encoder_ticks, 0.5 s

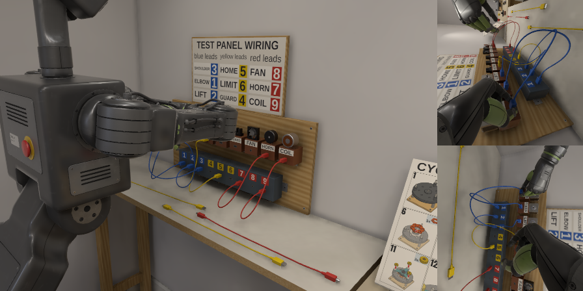R joints 82 -7 -88 104 28 -108 39, 424 106 198, 50 -50 -71, 71 71 1, 16, tips 15 25 124, 15 69 125, 6 43 74, -10 41 66, -21 39 60. L joints 98 71 -109 89 144 -34 -122, 573 331 189, 75 -5 -66, 3 100 -4, 1, tips 17 -37 123, 16 -61 126, 7 -45 63, -11 -43 56, -23 -42 51. Torso joints 411. Base. Camera -296 -761 509, 70 66 -27, 69 -73 1
2979,1967,1042,3237,2361,817,2487,16,15,25,124,15,69,125,6,43,74,-10,41,66,-21,39,60,3165,2850,810,3061,3681,1662,660,1,17,-37,123,16,-61,126,7,-45,63,-11,-43,56,-23,-42,51,411,0,0,2048

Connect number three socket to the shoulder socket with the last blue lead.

2979,1968,1042,3235,2361,819,2486,16,15,25,124,15,68,125,6,43,74,-10,41,66,-21,39,60,3158,2835,816,3040,3682,1666,655,0,21,-73,103,25,-19,101,7,-45,62,-11,-43,56,-22,-42,51,411,0,0,2048
